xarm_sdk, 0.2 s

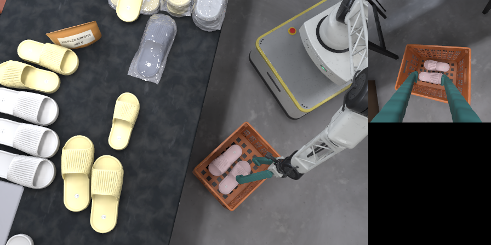R 760 348 327, 25 -15 -96, -95 -23 -21, 109. Camera 1101 251 2092, -10 -16 -98, -86 52 0
arm.set_servo_cartesian([759.7, 348.4, 327.0, -167.7, -11.4, -78.7])
arm.set_gripper_position(490)

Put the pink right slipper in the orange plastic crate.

arm.set_servo_cartesian([760.6, 344.7, 375.0, -167.4, -12.0, -79.0])
